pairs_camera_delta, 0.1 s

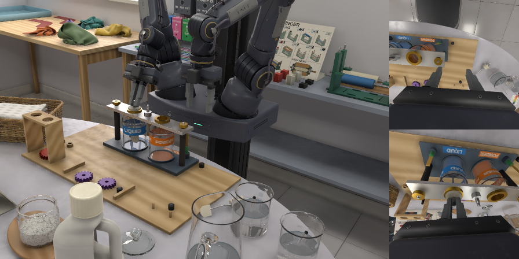R -199 -89 1338, -25 97 -6, 90 21 -37, 9. L 13 -70 1177, -5 91 40, 80 28 -53, 58. Base. Camera 1385, 5 -91 -41

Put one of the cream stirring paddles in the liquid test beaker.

R: position x=+0 y=+1 z=+1 rotation rx=+0.2 ry=+0.1 rz=+0.0 grip=+15 | L: position x=+0 y=+0 z=+0 | base forward=+0 left=+0 turn_left=+0.0
